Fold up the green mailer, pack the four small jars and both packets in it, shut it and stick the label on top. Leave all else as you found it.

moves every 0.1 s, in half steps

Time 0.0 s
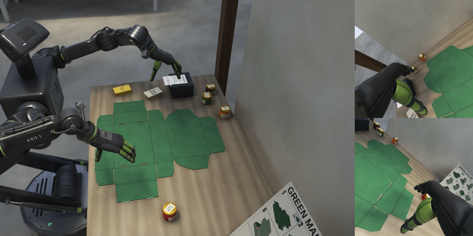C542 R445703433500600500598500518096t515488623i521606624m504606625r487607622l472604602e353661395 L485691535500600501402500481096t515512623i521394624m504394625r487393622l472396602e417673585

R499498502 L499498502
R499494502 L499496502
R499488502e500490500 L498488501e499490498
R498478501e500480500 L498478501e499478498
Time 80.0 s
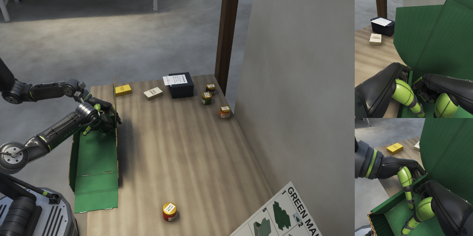C542 R412737499458589518574523563069t512485621i516598626m505540564r491537559l479538554e369685415 L423734506532564430416485449071t509516620i518403626m504456562r491462558l479463555e313716540

R501486456e507492460 L500490482
R503482456 Lm502501502
R503480460 Lm502503500
R502486472500498500500 Lm501504499
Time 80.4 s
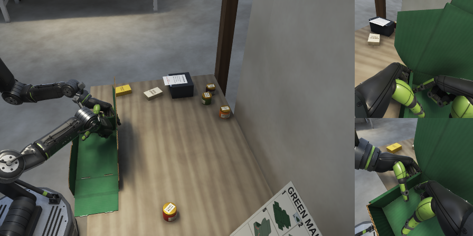C542 R413734490457588518573522565073t512485621i522605625m505540564r491537559l479538554e370684406 L423733505531564430415485449069t509516620i517405627m507458564r491462558l479463555e313716539

R500492484 Lm499503499
Lm498503499
Lm498501500
L498496498m500499500
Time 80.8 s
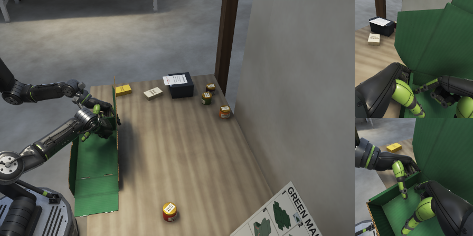C542 R413734489457588518573522565073t512485621i522605625m505540564r491537559l479538554e370684404 L423733505531564430415485449067t510516620i517405627m505461564r491462558l479463555e313716539

hold
R500494498 L498494500500500504500
R500482494 L500490508496500516500
R500472490 L502484514494500528500
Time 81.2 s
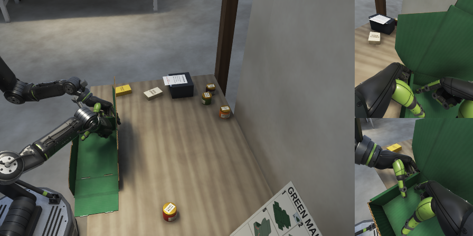C542 R413732488457588518573522565073t512485621i522605625m505540564r491537559l479538554e370684404 L423732506526565429417477449068t510516620i517405627m506460564r491462558l479463555e315716540

R500470486 L500480516495500534500
R498468486498500498500 L498480520496502530500
R490460480496500492500 L495484534498502516500
R482452474494502486500 L489488546
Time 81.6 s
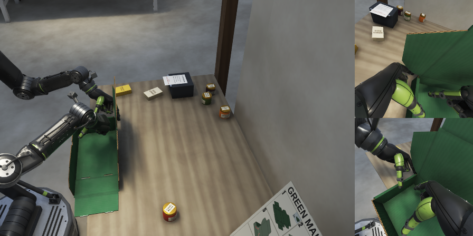C542 R413726486459590517573521565073t512485621i522605625m505540564r491537559l479538554e371682400 L422729511515567427422462450068t510516620i517405627m506460564r491462558l479463555e324713544

R478448470494502484500 L487492552
R480452472494502486500 L487490552
R484468474492506488500 L489484552502500492500
R486480478494508488500 L489482550502500486500
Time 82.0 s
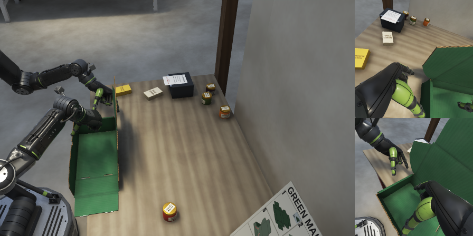C542 R409716479471595512578516560073t512485621i522605625m505540564r491537559l479538554e371679392 L420726524517566427421465450068t510516620i517405627m506460564r491462558l479463555e320711551

R486484480494508488500 L487482546502500486500
R486486484496506490500 L489482538504500488500
R492490488498504492500 L492488524502500492500
R496496494498502496500e502492494 L494492512
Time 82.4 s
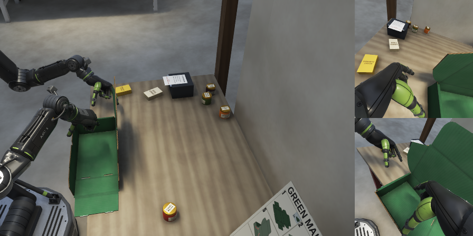C542 R408714477478597511581512557073t512485621i522605625m505540564r491537559l479538554e370679388 L418723531521566428418472450068t510516620i517405627m506460564r491462558l479463555e315710555

L498496504500498498500
hold
R498498498 L498498498
hold
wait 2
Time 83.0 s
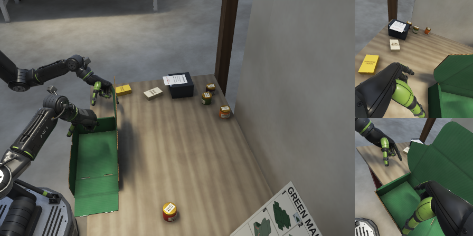C542 R407714476479597510582512557073t512485621i522605625m505540564r491537559l479538554e370678387 L418723532523566428419472449068t510516620i517405627m506460564r491462558l479463555e314710555

L496496498
hold
L496496498
hold
hold
